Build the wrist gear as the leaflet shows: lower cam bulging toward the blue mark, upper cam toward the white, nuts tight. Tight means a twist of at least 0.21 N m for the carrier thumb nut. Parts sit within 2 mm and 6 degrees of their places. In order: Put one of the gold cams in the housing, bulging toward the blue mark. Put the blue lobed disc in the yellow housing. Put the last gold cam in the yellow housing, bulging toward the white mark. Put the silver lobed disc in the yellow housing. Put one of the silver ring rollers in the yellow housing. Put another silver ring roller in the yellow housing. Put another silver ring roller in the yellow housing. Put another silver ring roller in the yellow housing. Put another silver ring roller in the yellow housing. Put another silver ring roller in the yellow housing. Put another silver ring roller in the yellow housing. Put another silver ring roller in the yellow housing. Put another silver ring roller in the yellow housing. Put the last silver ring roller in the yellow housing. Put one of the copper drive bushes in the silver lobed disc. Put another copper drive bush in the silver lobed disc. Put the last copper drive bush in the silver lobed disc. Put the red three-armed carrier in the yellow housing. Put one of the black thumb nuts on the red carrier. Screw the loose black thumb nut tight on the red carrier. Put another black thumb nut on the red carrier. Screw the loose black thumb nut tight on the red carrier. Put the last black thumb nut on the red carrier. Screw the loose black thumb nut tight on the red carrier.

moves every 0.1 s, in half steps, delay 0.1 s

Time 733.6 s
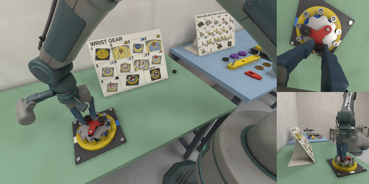C544 R441607323500600499411500454026e515487302

R502496514503616501500
R506496513502616499500
R508496512502616499500
R512496511502616499500
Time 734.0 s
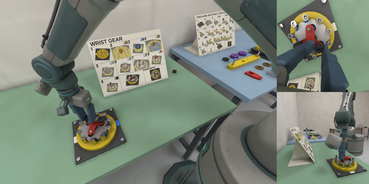C544 R441607325499600499408500540026e515487304

R513494508502616499500
R514494506501616497500
R516494503499608498500
R511494503499568498500
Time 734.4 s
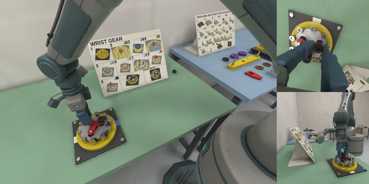C544 R443607327499600500473500596026e517486305

hold
R504494501500502500500
hold
hold
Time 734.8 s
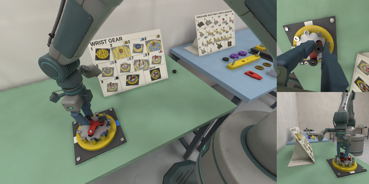C544 R444607327499600500503500600026e517485305

R504494501500500500515
R504494501500500500510
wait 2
R502498499
R501500502
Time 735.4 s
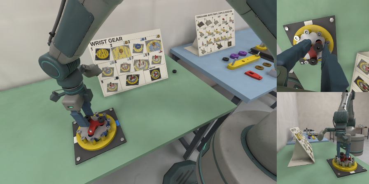C544 R444607328499600500503500600036e517485305

R502498506500490500500
R497498503500450500500
R489498499500406500500
R487500494500386500500
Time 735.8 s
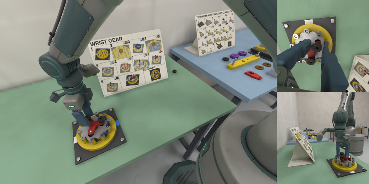C544 R444607328499600500487500599036e517486305

R488498489500384500500
R492496488500384500500
R493496485499384503500
R497498484499384503500
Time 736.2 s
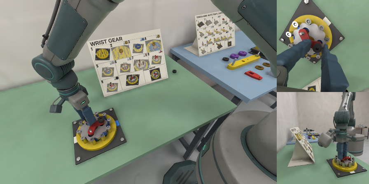C544 R440607326500600500416500554036e515488304

R501498483500384500500
R505496482500384500500
R508496485498384501500
R513496488498384501500
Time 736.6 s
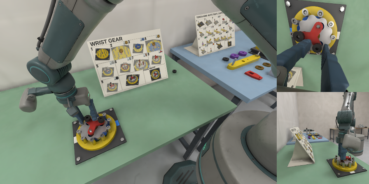C544 R440607323500600501405500468036e515487302

R515498489500384500500
R516496491500384500500
R518496492500384500500
R520496498500384500500
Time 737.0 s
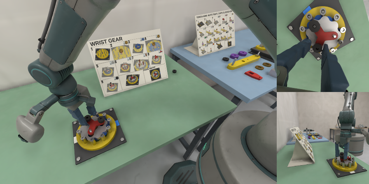C544 R442607320499600501465500406036e516485301

R520498502499384498500
R518496505499384498500
R517498507499384498500
R516496512500384500500
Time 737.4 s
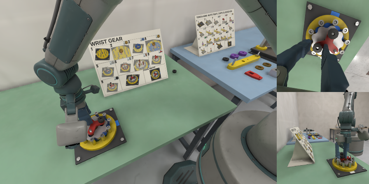C544 R446607320499600500550501414036e518483301

R513498515500384500500
R509498516500384500500
R505498515502384499500
R501496516502382499500
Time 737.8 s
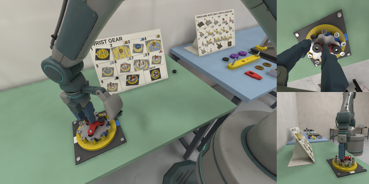C544 R448607323499600499599501485036e519482303

R497496516502382499500
R494498514500384500500
R494498513500392500500
R496496508501434502500
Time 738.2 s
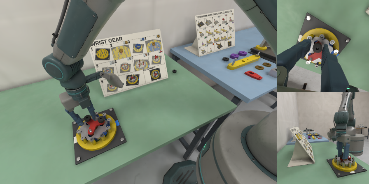C544 R447607327500600500574500568036e518484305

R499496503501478502500
hold
hold
R501496496500502500482
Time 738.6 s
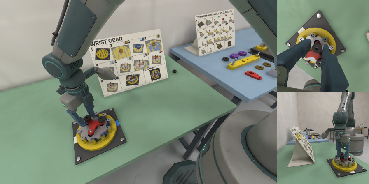C544 R446607328499600500550501586036e518484305

R500496494
hold
R504498499501508502500
R507498496500548500500
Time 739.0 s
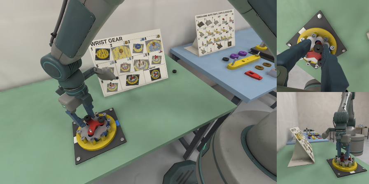C544 R446607327500600500551500586036e518485305

R510496491500592500500
R509496489500612500500
R508496487500616500500
R506496486500618500500
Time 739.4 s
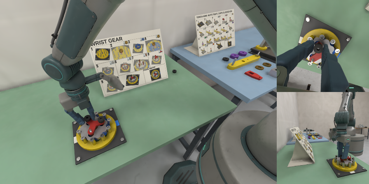C544 R447608326499600500590501544026e518483304

R501496485498616501500
R500496485498616501500
R496496487499616503500
R494496489499616503500
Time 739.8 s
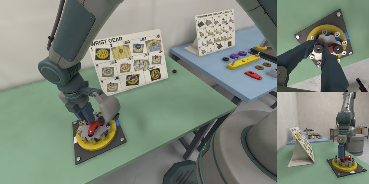C544 R447608323500600501590500457026e518483302

R491496490499616503500
R490496495499616503500
R489494497499616503500
R487494500501616504500
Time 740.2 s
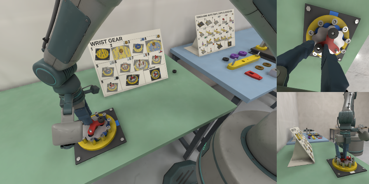C544 R445608321501600500524500403026e517485301

R489494504501616504500
R490494507501616502500
R492494509501616502500
R494494513503616501500
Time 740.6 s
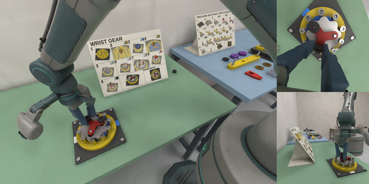C544 R442608321500600499440500420026e515486302

R496494514503616501500
R500494515503616501500
R502494514502616499500
R507494515502616499500
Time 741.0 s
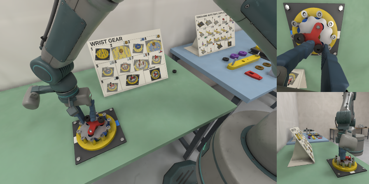C544 R441608324499600499400499497026e515487303

R509494514502616499500
R512494511502616499500
R514494510501616497500
R517494507501616497500
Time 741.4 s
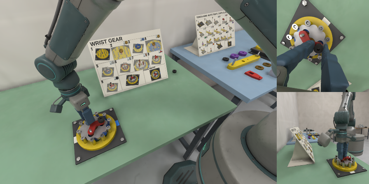C544 R442608326499600500435499576026e516487304

R516494503499608498500
R511494503499566498500
R506494500499522498500
R504494501
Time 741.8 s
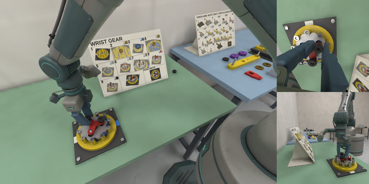C544 R444608327499600500501500600026e517486305

hold
R504494501500500500515
R504494501500500500510
hold
hold
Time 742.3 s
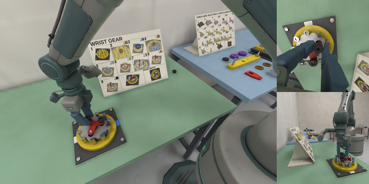C544 R444608327500600500503500600026e517486305

hold
R503498501
R501498504500490500500
R497498503500450500500
